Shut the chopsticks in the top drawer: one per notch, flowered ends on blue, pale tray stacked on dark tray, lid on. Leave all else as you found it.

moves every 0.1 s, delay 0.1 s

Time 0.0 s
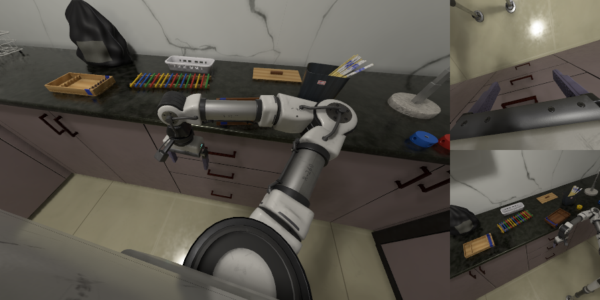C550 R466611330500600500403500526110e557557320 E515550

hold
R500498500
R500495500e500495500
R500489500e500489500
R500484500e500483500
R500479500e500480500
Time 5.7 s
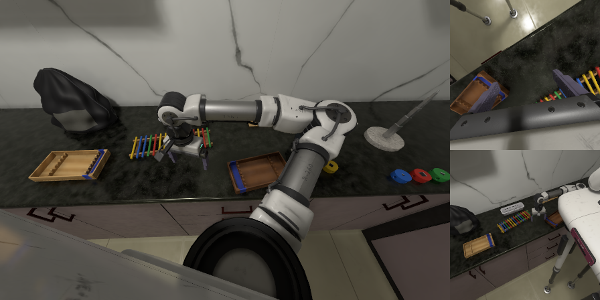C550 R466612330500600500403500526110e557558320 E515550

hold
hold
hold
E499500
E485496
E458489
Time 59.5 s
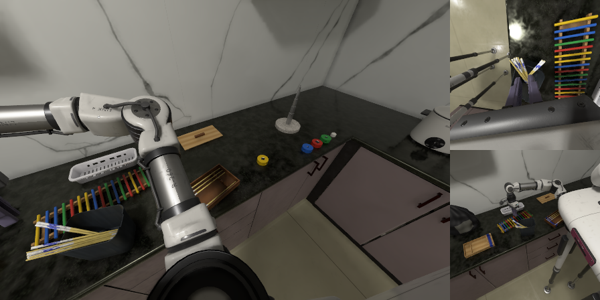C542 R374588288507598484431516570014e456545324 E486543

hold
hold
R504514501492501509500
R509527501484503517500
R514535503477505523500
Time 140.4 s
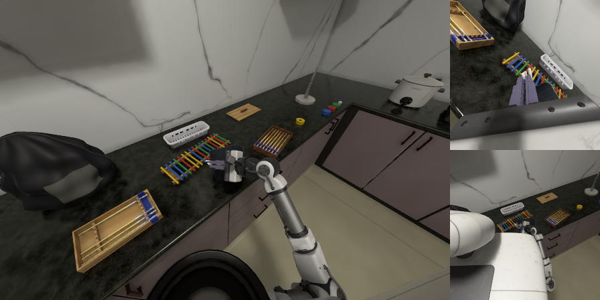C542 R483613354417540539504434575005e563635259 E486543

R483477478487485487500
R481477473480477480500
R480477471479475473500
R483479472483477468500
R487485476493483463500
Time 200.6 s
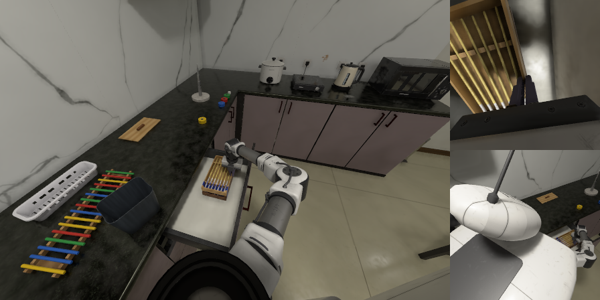C542 R507684394501600499596499473005e548597319 E486543

hold
R499498500501500501500
hold
R500498500
R501497500501500500500
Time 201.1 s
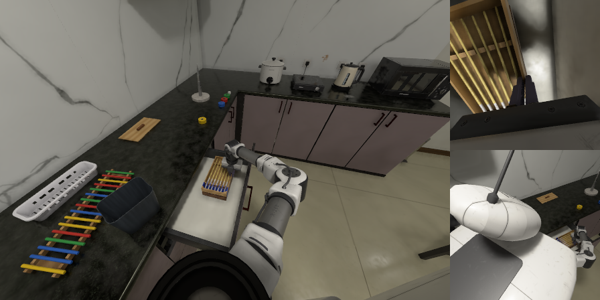C542 R507684395501600500596499473005e548597318 E486543

R501495501502500498500
R501495502502500497500
R500499501502500497500
hold
R499501498
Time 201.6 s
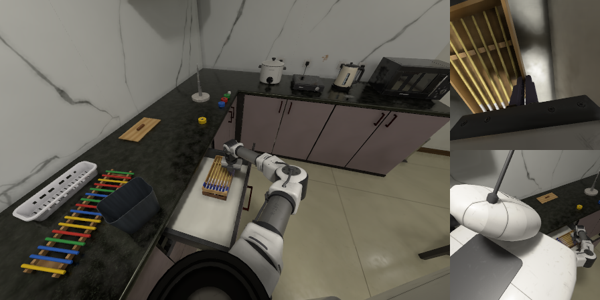C542 R508684395506600503596495473005e548595319 E486543

R499500497
R499500496
R499500498499500501500
hold
R499501500498499501500
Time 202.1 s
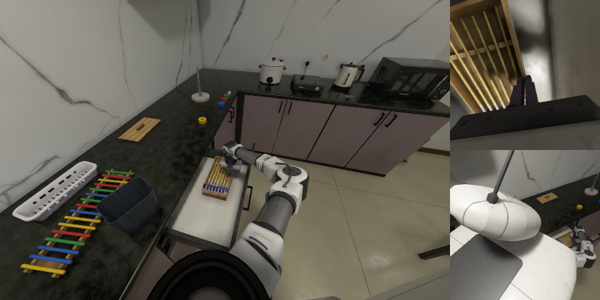C542 R507685394506600502596495473005e548596319 E486543

R498502501498500502500
R497502501498500502500
R497501502
R497501501501500502500
R499503500501500503500
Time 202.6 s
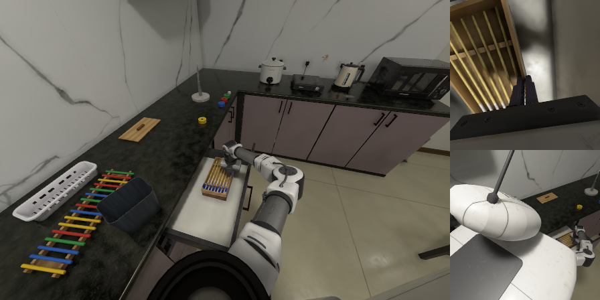C542 R506686394504600499596496473005e546597320 E486543

R500505500501500503500
R501506500501500503500
R501505500
R500503500501500501500
hold
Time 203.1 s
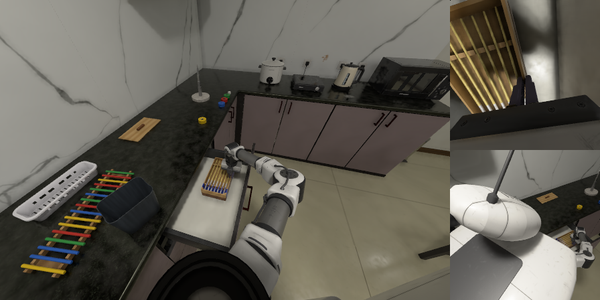C542 R506689394500600500596500473005e547599318 E486543

R500500500
hold
hold
R500501500500500500511
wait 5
R500494500
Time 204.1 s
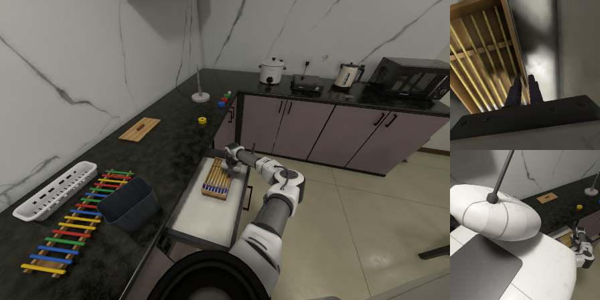C542 R506689394500600500596500473016e547599319 E486543

R500485500
R501474502
R501466504
R502459507
R502455508e502480503
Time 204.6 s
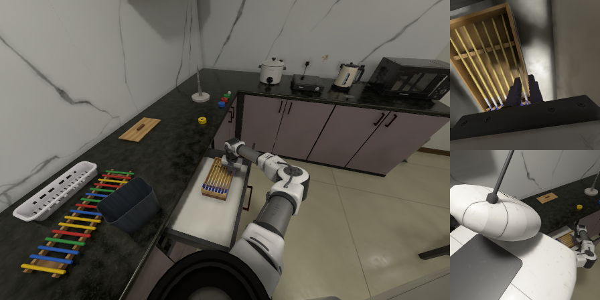C542 R507677396500600500596500473016e549592319 E486543

R503459508e502482501
R502469506e501486501
R501481504
R500490502
hold
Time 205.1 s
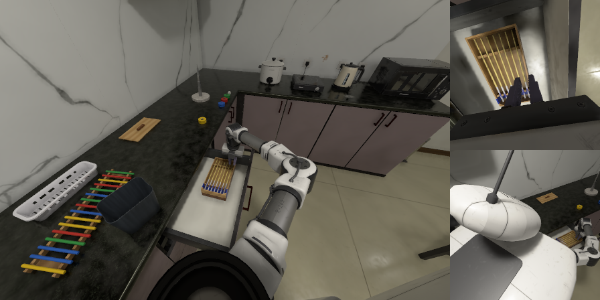C542 R507660399500600500596500473016e550585319 E486543

hold
R500500500
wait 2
R500484500500500499518
R500467500
R499449500
